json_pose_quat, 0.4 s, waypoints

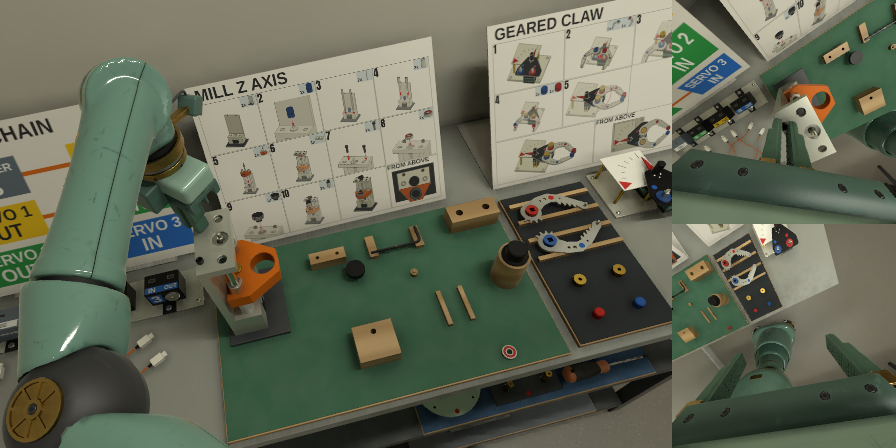R 423 -199 426, 0 0 -100, 0 -100 0, 110. L 510 526 237, 1 -1 -100, -53 -85 0, 8. Base. Camera 138 304 737, 58 5 -82, -2 -100 -7
{"right": {"position": [0.423, -0.199, 0.426], "rotation": [0.000, 1.000, 0.000, -0.001], "gripper": 0.110}, "left": {"position": [0.510, 0.526, 0.237], "rotation": [0.003, 0.960, -0.278, 0.005], "gripper": 0.008}, "base": [0.000, 0.000, 0.000]}

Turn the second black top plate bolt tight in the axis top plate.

{"left": {"position": [0.511, 0.526, 0.236], "gripper": 0.023}}
